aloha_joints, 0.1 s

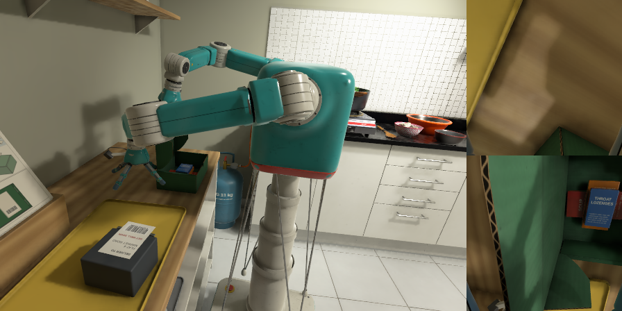R joints 99 32 -84 94 -91 78 122, 477 -33 1035, 21 2 -98, -75 64 -15, 126, tips 0 -103 101, 103 0 101, 0 103 102, -104 0 101. L joints 73 29 -79 72 -102 80 50, 513 127 852, 0 6 -100, 99 -16 -1, 126, tips 0 103 101, 104 0 100, 0 -104 100, -104 0 100. Torso joints 484. Base. Camera 59 871 1303, 15 -92 -37, -98 -19 7
[1.265, 0.499, -1.373, 1.264, -1.789, 1.392, 0.868, 1.00, 0.000, 0.103, 0.101, 0.104, 0.000, 0.100, 0.000, -0.104, 0.100, -0.104, 0.000, 0.100, 1.724, 0.566, -1.459, 1.632, -1.588, 1.361, 2.121, 1.00, 0.000, -0.103, 0.101, 0.103, 0.000, 0.101, 0.000, 0.103, 0.102, -0.104, 0.000, 0.101, 0.484, 0.000, 0.000, 0.000]

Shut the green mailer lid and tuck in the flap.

[1.265, 0.498, -1.373, 1.263, -1.788, 1.392, 0.867, 1.00, 0.000, 0.104, 0.099, 0.106, 0.000, 0.099, 0.000, -0.105, 0.099, -0.106, 0.000, 0.098, 1.704, 0.581, -1.492, 1.756, -1.677, 1.325, 2.242, 1.00, 0.000, -0.105, 0.099, 0.105, 0.000, 0.099, 0.000, 0.105, 0.099, -0.106, 0.000, 0.099, 0.485, 0.000, 0.000, 0.000]
